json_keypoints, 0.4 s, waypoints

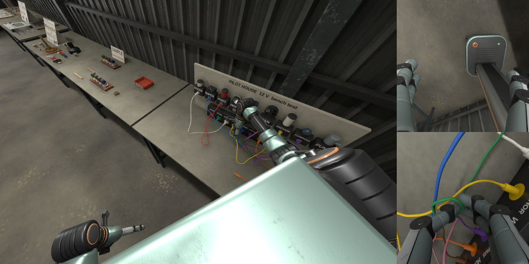R 472 -472 103, 0 0 -100, 80 -60 0, 0, tips 0 -10 146, 12 3 147, -12 6 148. L 232 247 132, 0 -1 -100, -9 -100 1, 126, tips 0 75 145, 12 -74 147, -12 -74 147. Base. Head -26 53. Camera 118 -34 798, 54 -26 -80, -44 -90 0
{"right": {"points": [472.3, -471.8, 223.2, 463.7, -465.6, 103.3, 479.8, -477.5, 103.2], "thumb": [0.0, -9.6, 146.5], "index": [11.5, 2.8, 146.8], "middle": [-11.5, 5.8, 148.1]}, "left": {"points": [232.7, 248.1, 251.5, 225.8, 173.8, 132.5, 238.5, 319.4, 130.6], "thumb": [0.0, 75.1, 145.4], "index": [11.5, -74.1, 146.5], "middle": [-11.5, -74.1, 146.5]}, "base": [0.0, 0.0, 0.000], "head": [-0.451, 0.931]}

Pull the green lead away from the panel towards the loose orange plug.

{"right": {"points": [511.9, -447.5, 243.5, 501.7, -445.4, 123.5, 521.7, -449.3, 123.4], "thumb": [0.0, -5.0, 144.8], "index": [11.5, 0.2, 145.6], "middle": [-11.5, 0.9, 146.5]}, "left": {"points": [232.6, 248.4, 251.5, 225.8, 174.0, 132.5, 238.5, 319.5, 130.5]}, "base": [0.2, 0.1, 0.000]}
